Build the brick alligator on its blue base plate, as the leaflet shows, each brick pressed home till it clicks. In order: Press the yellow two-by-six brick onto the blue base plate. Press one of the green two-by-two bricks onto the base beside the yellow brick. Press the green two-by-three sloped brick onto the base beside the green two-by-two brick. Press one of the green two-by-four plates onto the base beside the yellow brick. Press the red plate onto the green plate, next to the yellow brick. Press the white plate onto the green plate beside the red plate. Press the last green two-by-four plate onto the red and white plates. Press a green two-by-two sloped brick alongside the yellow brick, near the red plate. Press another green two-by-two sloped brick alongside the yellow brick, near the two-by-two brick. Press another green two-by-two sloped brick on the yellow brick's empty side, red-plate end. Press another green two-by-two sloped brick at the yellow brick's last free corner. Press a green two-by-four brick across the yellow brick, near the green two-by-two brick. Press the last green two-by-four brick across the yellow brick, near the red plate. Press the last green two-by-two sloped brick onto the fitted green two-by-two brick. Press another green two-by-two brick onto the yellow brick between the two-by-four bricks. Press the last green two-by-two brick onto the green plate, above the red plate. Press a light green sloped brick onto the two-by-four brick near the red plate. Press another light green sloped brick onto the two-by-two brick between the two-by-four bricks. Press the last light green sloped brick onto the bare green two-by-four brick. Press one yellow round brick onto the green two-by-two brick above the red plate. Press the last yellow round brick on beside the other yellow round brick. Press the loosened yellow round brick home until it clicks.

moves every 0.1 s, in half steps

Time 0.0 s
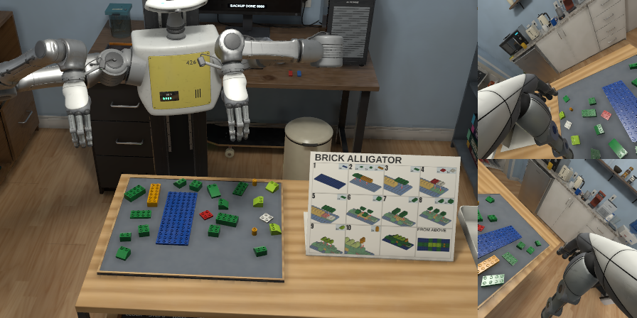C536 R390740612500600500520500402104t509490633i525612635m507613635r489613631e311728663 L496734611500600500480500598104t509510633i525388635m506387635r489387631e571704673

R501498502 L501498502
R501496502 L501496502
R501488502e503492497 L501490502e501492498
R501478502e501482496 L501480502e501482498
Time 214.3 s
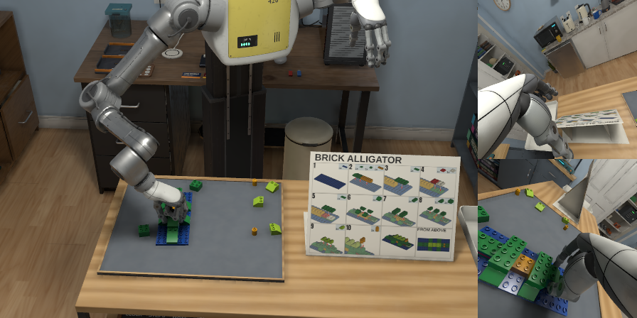C536 R453795577502600498599498490017t515528634i521574636m507548568r488547560e392740657 L581670600500600500465500594104t509510633i525388635m506387635r489387631e645641674

R499484503i500501500
R499470503i500501500
R495466503500498500500t500496500i499504500m500499504r500499503
R485472501501494502500i497505500m500499506r501497507
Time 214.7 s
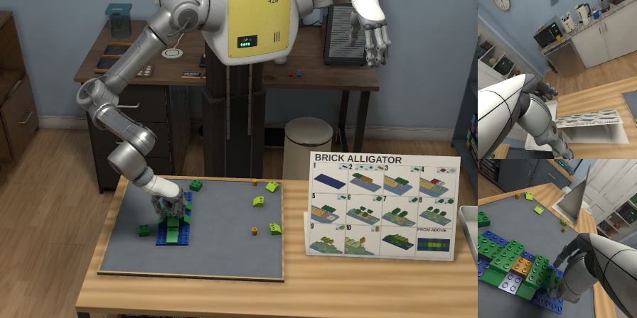C536 R451790577502600498600498491021t514525634i520577636m507548570r489546562e390737656 L581670600500600500465500594104t509510633i525388635m506387635r489387631e645641674

R459484497501482502500i496503500m500500506r501497507
R433496494501472502500m499500507r500498507e491474476
R421512493503468501500m499500506e498478472
R423524492503468501500r500500503
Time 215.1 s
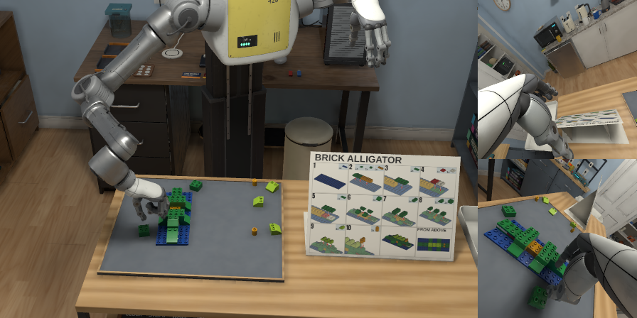C536 R437791575501600499599499512024t514523634i517579636m506547578r489543570e388732653 L581670600500600500465500594104t509510633i525388635m506387635r489387631e645641674

R447524496501478502500m500500502
R474520501501488502500
R492510502m500500501
hold
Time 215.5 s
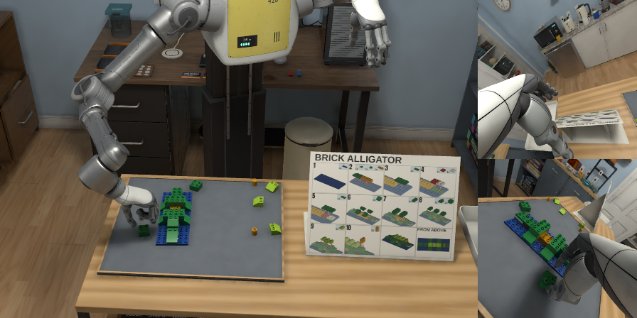C536 R431795574501600500598499520024t514523634i517579636m506547580r489543571e389731649 L581671600500600500465500594104t509510633i525388635m506387635r489387631e645641674

hold
hold
R498502501499504503500
R498508501499506503500
R501516502
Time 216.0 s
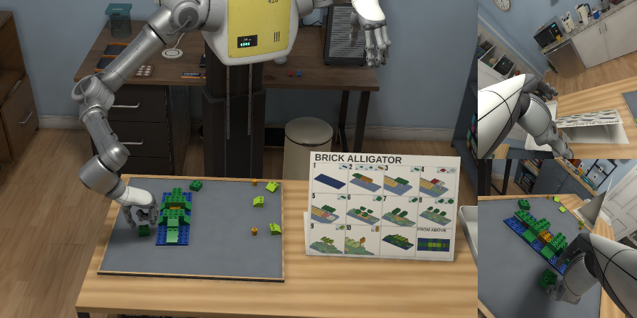C536 R431796574500600500598500518024t514523634i517579636m506547580r489544571e389731650 L581671600500600500465500594104t509510633i525388635m506387635r489387631e645641674

R501522502
R501520502
R501512502
R501506502
